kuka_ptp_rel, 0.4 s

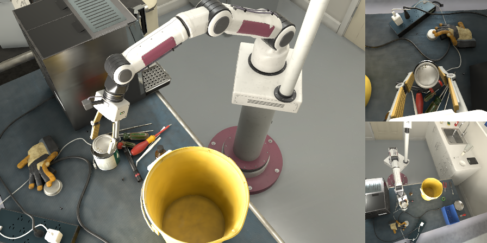R joints -45 52 51 9 51 161, 556 584 123, 23 39 -89, 86 -50 0, 74. Camera 174 1140 1112, 11 -57 -82, -98 -19 0

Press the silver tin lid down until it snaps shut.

PTP_REL {A1 -0.03, A2 0.39, A3 0.78, A4 0.13, A5 -1.16, A6 -0.20}
GRIP(69.7)
